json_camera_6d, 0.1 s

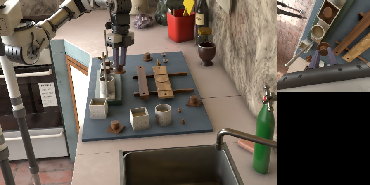R -75 -112 1473, -5 93 36, 66 -24 71, 26. Base. Camera 767, -6 -88 -48
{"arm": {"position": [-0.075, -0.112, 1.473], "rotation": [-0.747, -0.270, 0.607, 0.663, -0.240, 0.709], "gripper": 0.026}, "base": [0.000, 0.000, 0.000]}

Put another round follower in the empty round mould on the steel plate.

{"arm": {"position": [-0.111, -0.114, 1.488], "rotation": [-0.747, -0.272, 0.607, 0.662, -0.218, 0.717], "gripper": 0.018}, "base": [0.000, 0.000, 0.000]}
